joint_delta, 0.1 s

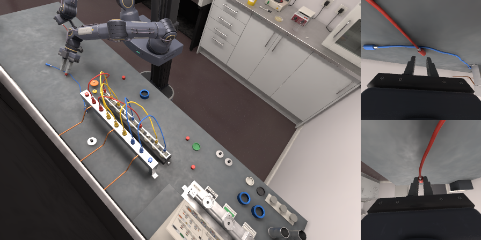R joints 21 36 9 111 -95 62 -41, 443 -446 75, 11 -70 -71, 99 16 0, 12. L joints -14 80 34 67 -110 68 -75, 649 -67 39, 67 21 -71, -30 95 0, 28. Torso joints 519. Base. Camera 909 919 956, -49 -24 -84, -66 73 18

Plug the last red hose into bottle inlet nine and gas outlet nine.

R500500500500500500500488 L502512490500492491513500 B500500500
